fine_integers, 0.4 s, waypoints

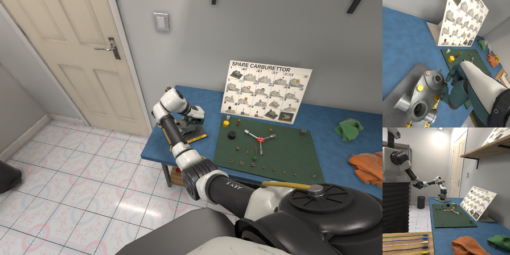R 541 -283 101, 0 2 -100, 1 -100 -2, 4, tips 18 33 106, 18 61 108, 6 43 74, -10 40 66, -21 39 59. Base. Head -26 49. Camera 69 -36 694, 58 -28 -76, -43 -90 0
54139,-28311,10100,-31261,-162,76,391,1787,3320,10596,1842,6116,10796,579,4307,7383,-982,4016,6609,-2105,3894,5938,0,0,0,-4484,8511

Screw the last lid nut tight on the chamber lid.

54121,-28650,10148,-29743,-9991,-11,0,1785,3300,10611,1889,5432,10764,571,4312,7399,-988,4019,6560,-2075,3898,5939,-2,1,1,-4463,8507
